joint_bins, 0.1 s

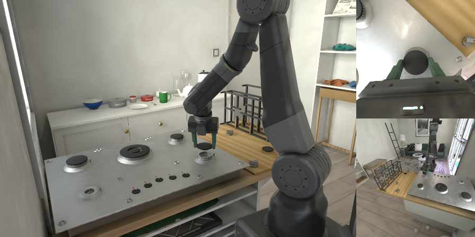R joints -24 24 110 -21 41 79, 467 58 107, 20 -17 -96, -64 -77 0, 63. Torso joints 459. Base. Camera -372 528 519, 88 -38 -30, -40 -91 -4

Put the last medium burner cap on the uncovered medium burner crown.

128 129 129 127 126 129 118 128 128 128 128
